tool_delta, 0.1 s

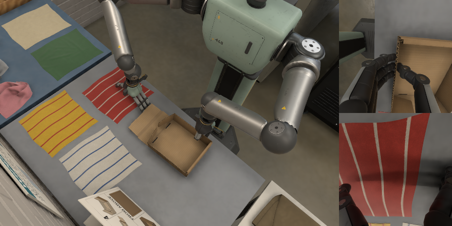R -94 1194 773, -5 100 3, 78 6 -62, 126, tips 0 -102 125, 23 102 129, 0 101 130, -23 102 129. L 241 1138 556, 2 100 2, -62 3 -78, 0, tips 0 8 144, 23 -7 146, 0 -7 146, -23 -7 146. Base. Camera 1202, 7 86 50, 100 -8 0

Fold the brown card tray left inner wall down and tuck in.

R500500500500500500500t500500500i500500500m500501499r500500499 L500498509494500500500t500478487i500512494m500515493r500512494 B500500500
